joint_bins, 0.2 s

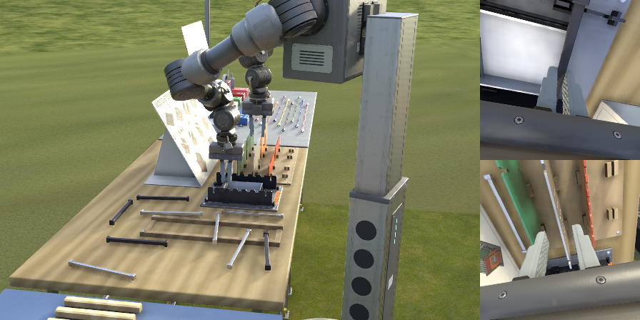R joints 75 32 -109 110 -69 -21 56, 414 -221 150, 0 0 -100, -94 -35 0, 32. L joints 60 5 -106 86 -69 -29 100, 387 46 57, 0 0 -100, 93 36 0, 9. Torso joints 921. Base. Camera -553 1608 708, 47 -83 -31, -87 -50 1

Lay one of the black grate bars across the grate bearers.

128 128 128 128 128 128 128 74 128 128 128 128 128 128 128 56 128 128 128 128
